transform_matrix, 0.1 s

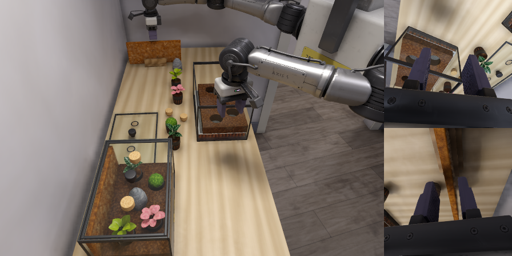R 468 -722 163, 0 0 -100, -43 -91 0, 30. L 566 30 246, 0 0 -100, 97 -25 0, 48. Base. Camera 976 468 739, -38 -61 -70, -85 53 0
right matrix: 0.905 -0.425 0.000 0.468 -0.425 -0.905 0.002 -0.722 -0.001 -0.001 -1.000 0.163; gripper: 0.030
left matrix: 0.247 0.969 -0.003 0.566 0.969 -0.247 -0.001 0.030 -0.002 -0.003 -1.000 0.246; gripper: 0.048
base: 0.000 0.000 0.000

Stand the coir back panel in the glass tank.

right matrix: 0.892 -0.453 0.001 0.468 -0.453 -0.892 0.001 -0.725 0.000 -0.002 -1.000 0.162
